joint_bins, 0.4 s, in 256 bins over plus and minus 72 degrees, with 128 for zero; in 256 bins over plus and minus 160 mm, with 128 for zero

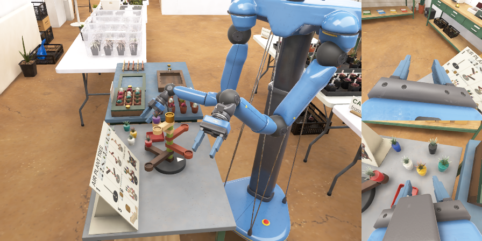R joints 67 -1 97 41 -66 -58, 383 -587 102, 74 -21 -64, -27 -96 0, 56. L joints -25 29 102 -30 -79 -154, 696 45 383, 85 14 -50, 17 -99 0, 56. Torso joints 705. Base. Camera 1343 476 989, -65 -54 -53, -65 76 2

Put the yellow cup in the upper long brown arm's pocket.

126 133 116 131 135 123 151 128 128 128 128 128 128 151 128 128 128 128
